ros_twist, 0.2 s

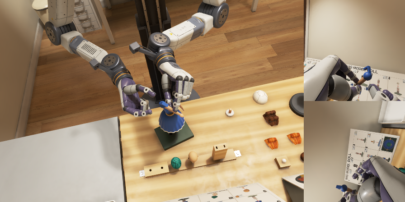R 487 -86 319, 57 76 32, 79 -40 -46, 21, tips 15 22 124, 15 71 125, 6 44 74, -10 40 66, -22 39 60. L 513 -21 310, 83 -26 -50, -54 -61 -57, 0, tips 15 -36 124, 17 -55 126, 6 -45 62, -11 -43 56, -22 -42 51. Base. Camera 855 -56 861, -57 -3 -82, 16 97 -15

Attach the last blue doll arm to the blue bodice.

right_twist: {linear: {x: 0.048, y: 0.057, z: 0.021}, angular: {x: -0.04, y: -0.13, z: 0.13}}
right_gripper: {position: 0.021}
right_thumb: {thumb_x: 0.000, thumb_y: 0.000, thumb_z: 0.000}
right_index: {index_x: 0.000, index_y: 0.000, index_z: 0.000}
right_middle: {middle_x: 0.000, middle_y: 0.000, middle_z: 0.000}
right_ring: {ring_x: 0.000, ring_y: 0.000, ring_z: 0.000}
right_little: {little_x: 0.000, little_y: 0.000, little_z: 0.000}
left_twist: {linear: {x: 0.000, y: 0.000, z: 0.000}, angular: {x: 0.00, y: 0.00, z: 0.00}}
left_gripper: {position: 0.000}
left_thumb: {thumb_x: 0.000, thumb_y: 0.000, thumb_z: 0.000}
left_index: {index_x: 0.000, index_y: 0.000, index_z: 0.000}
left_middle: {middle_x: 0.000, middle_y: 0.000, middle_z: 0.000}
left_ring: {ring_x: 0.000, ring_y: 0.000, ring_z: 0.000}
left_little: {little_x: 0.000, little_y: 0.000, little_z: 0.000}
cmd_vel: {linear: {x: 0.000, y: 0.000}, angular: {z: 0.00}}
